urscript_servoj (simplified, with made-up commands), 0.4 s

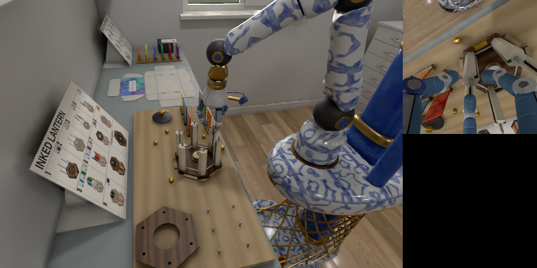R joints 3 9 -18 119 3 51 -55, 406 -125 161, 1 -1 -100, 84 54 0, 36, tips 0 -26 147, 23 13 147, -22 13 147. Torso joints 495. Base. Camera 584 487 639, -17 -75 -64, -98 19 3
servoj([0.0538, 0.1606, -0.3120, 2.0792, 0.0500, 0.8987, -0.9585])
rq_move(190)
set_thumb([0.000, -0.026, 0.147])
set_index([0.023, 0.013, 0.147])
set_middle([-0.022, 0.013, 0.147])
set_torso([0.495])
set_base([0.000, 0.000, 0.0000])

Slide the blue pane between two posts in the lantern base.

servoj([0.1393, 0.2351, -0.3630, 1.9016, 0.0888, 1.0161, -0.9676])
rq_move(216)
set_thumb([0.000, -0.018, 0.145])
set_index([0.016, 0.009, 0.145])
set_middle([-0.015, 0.008, 0.145])
